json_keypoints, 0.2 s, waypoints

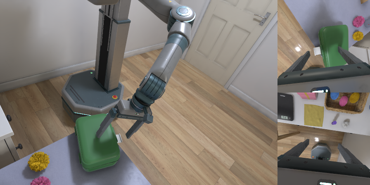R 686 27 399, 0 0 -100, 0 -100 0, 128. L 441 782 66, 34 -14 -93, 87 -34 37, 125. Camera 748 1061 666, -61 -45 -65, -72 66 22
{"right": {"points": [686.3, 27.0, 519.4, 686.1, 100.8, 399.3, 686.0, -47.2, 399.5]}, "left": {"points": [399.8, 798.0, 177.2, 503.7, 757.4, 92.2, 377.7, 806.1, 39.0]}}

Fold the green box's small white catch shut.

{"right": {"points": [685.0, 26.7, 519.7, 684.9, 100.6, 399.6, 684.8, -47.4, 399.8]}, "left": {"points": [395.8, 796.5, 158.5, 498.9, 756.3, 72.3, 372.5, 804.9, 20.5]}}
